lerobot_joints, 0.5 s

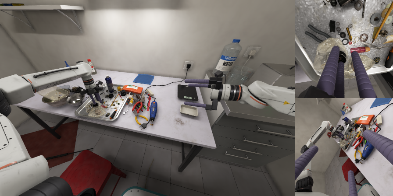R joints 153 56 28 119 34 -38 99, 563 -86 1027, 25 94 -25, 95 -29 -13, 116. L joints 132 64 37 82 -34 -100 -135, 590 519 797, -8 -9 -99, 12 -99 8, 34. Torso joints 545. Camera 137 20 1312, 74 17 -65, 23 -97 0
{"right_j1.pos": 153.3, "right_j2.pos": 56.3, "right_j3.pos": 28.1, "right_j4.pos": 118.9, "right_j5.pos": 34.1, "right_j6.pos": -38.1, "right_j7.pos": 99.2, "right_grip.pos": 100, "left_j1.pos": 132.4, "left_j2.pos": 63.7, "left_j3.pos": 36.5, "left_j4.pos": 82.4, "left_j5.pos": -34.4, "left_j6.pos": -99.6, "left_j7.pos": -135.4, "left_grip.pos": 29, "t1.pos": 545.0}

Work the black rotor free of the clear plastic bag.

{"right_j1.pos": 153.3, "right_j2.pos": 56.3, "right_j3.pos": 28.1, "right_j4.pos": 118.9, "right_j5.pos": 34.1, "right_j6.pos": -38.0, "right_j7.pos": 99.1, "right_grip.pos": 100, "left_j1.pos": 136.5, "left_j2.pos": 65.4, "left_j3.pos": 34.7, "left_j4.pos": 88.2, "left_j5.pos": -42.7, "left_j6.pos": -95.1, "left_j7.pos": -127.2, "left_grip.pos": 29, "t1.pos": 545.0}
